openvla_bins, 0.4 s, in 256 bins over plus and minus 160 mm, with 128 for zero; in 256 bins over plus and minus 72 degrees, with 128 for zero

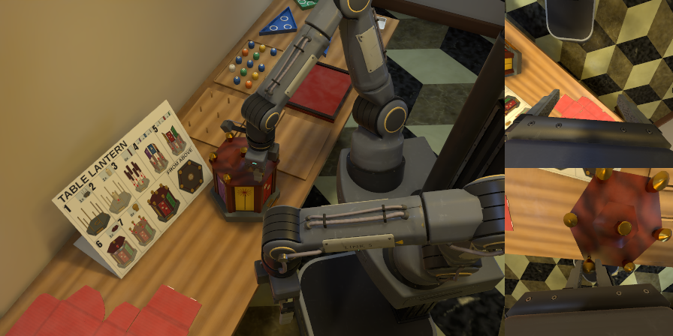R 20 11 1212, 0 61 79, 29 -76 59, 23. L 50 240 908, 0 61 79, 20 77 -60, 110. Base. Camera 1987, 0 -61 -79

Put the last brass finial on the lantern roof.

128 130 129 128 128 128 0 128 128 128 128 128 128 255 128 128 128
